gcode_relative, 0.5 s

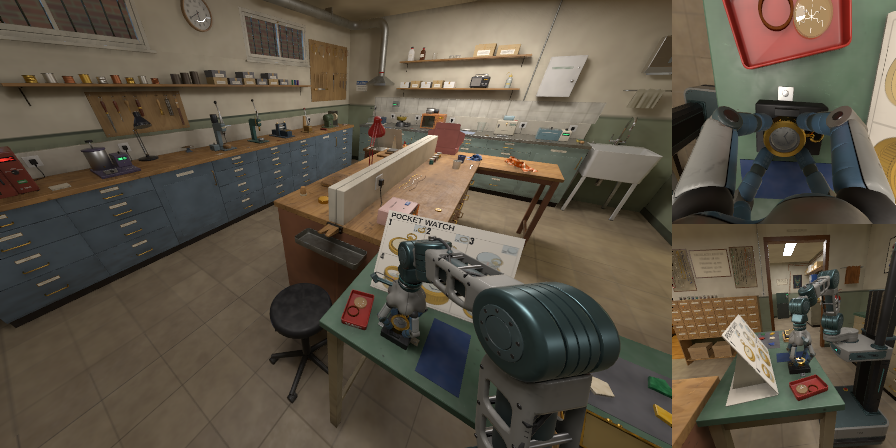R 463 329 53, 0 0 -100, 79 -62 0, 51, tips 0 -34 157, 36 0 157, 0 36 157, -35 0 157. Base. Camera 10 219 659, 67 53 -52, 62 -78 0

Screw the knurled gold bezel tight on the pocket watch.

G91 G1 X0.0 Y0.0 Z0.0 A0.0 B0.0 C0.0 S70.6
M100 (thumb) 0.0 -10.9 0.5
M100 (index) 9.6 0.0 0.3
M100 (middle) 0.0 8.5 0.2
M100 (ring) -10.1 0.0 0.3
